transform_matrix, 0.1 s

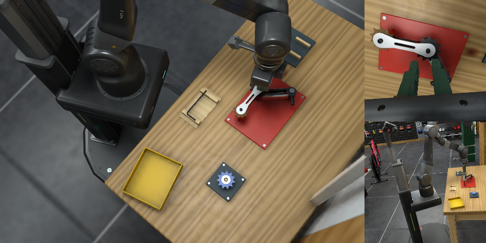R 484 20 135, 0 0 -100, 10 99 0, 18. Camera 494 -456 1109, -18 31 -94, 96 28 -9
matrix: -0.994 0.105 -0.001 0.484 0.105 0.994 0.000 0.020 0.001 0.000 -1.000 0.135; gripper: 0.018

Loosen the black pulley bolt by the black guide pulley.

matrix: -0.839 0.545 -0.002 0.483 0.545 0.839 0.001 0.020 0.002 0.000 -1.000 0.133
